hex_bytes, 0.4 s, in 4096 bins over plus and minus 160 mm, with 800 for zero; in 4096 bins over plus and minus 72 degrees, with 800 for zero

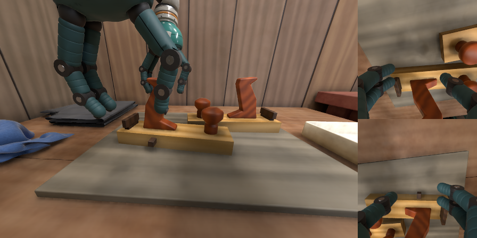R -62 33 155, 5 99 10, -99 4 14, 61, tips 0 -40 146, 12 38 147, -12 38 147. L -38 33 338, -3 98 -19, 95 -3 -32, 69, tips 0 44 145, 12 -42 147, -12 -43 147. Base. Head -5 20. Camera 156, 0 34 94, 100 0 0

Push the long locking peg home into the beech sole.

87382162E8008008007238008008008008008008008008008387A6625800800800722800800800800800800800800800800800800800800
